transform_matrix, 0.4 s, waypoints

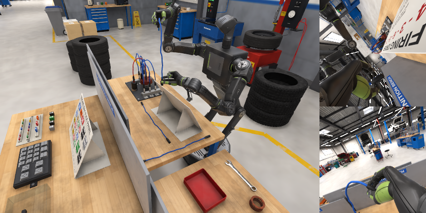R 525 -121 1488, 46 77 -44, 89 -43 17, 10, tips 16 34 124, 24 58 125, 7 59 125, -10 43 56, -22 42 51. L 590 74 1188, 82 -57 -7, 58 81 9, 28, tips 15 -25 124, 24 -68 125, 6 -68 125, -10 -41 66, -22 -39 59. Base. Camera 1049 952 1708, -36 -72 -59, -90 44 0
right matrix: 0.062 0.885 0.461 0.525 0.470 -0.434 0.769 -0.121 0.880 0.169 -0.443 1.488; gripper: 0.010; thumb: 0.016 0.034 0.124; index: 0.024 0.058 0.125; middle: 0.007 0.059 0.125; ring: -0.010 0.043 0.056; little: -0.022 0.042 0.051
left matrix: -0.004 0.576 0.817 0.590 0.118 0.812 -0.572 0.074 -0.993 0.094 -0.071 1.188; gripper: 0.028; thumb: 0.015 -0.025 0.124; index: 0.024 -0.068 0.125; middle: 0.006 -0.068 0.125; ring: -0.010 -0.041 0.066; little: -0.022 -0.039 0.059
base: 0.000 0.000 0.000

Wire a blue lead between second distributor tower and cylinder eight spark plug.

right matrix: 0.062 0.885 0.461 0.526 0.469 -0.434 0.769 -0.121 0.881 0.169 -0.442 1.488; gripper: 0.000; thumb: 0.018 0.052 0.117; index: 0.022 0.048 0.121; middle: 0.006 0.050 0.122; little: -0.021 0.041 0.052
left matrix: 0.034 0.574 0.818 0.589 0.094 0.813 -0.574 0.074 -0.995 0.097 -0.026 1.186; gripper: 0.015; thumb: 0.015 -0.032 0.124; index: 0.024 -0.064 0.125; middle: 0.006 -0.059 0.125; ring: -0.010 -0.041 0.065; little: -0.021 -0.039 0.059
